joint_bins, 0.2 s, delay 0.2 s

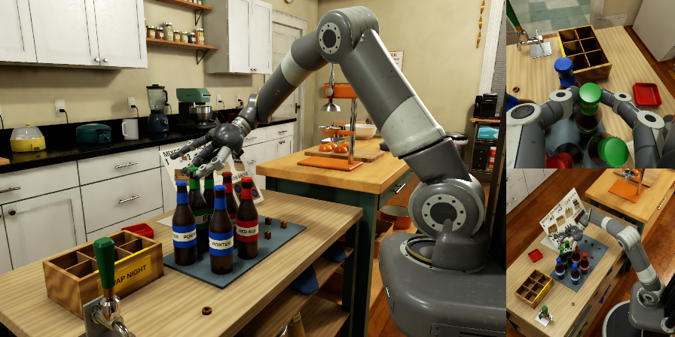R joints 21 29 -25 95 41 93 -58, 645 -192 245, 54 60 -59, 75 -67 0, 19, tips 0 -24 175, 30 116 164, 0 19 178, -30 116 164. Torso joints 670. Base. Camera 279 697 475, 22 -95 -23, -98 -22 -1

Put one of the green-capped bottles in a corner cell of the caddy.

124 132 127 105 128 131 149 8 128 128 128 128 124 130 128 128 128 128 124 130 128 128 128 128
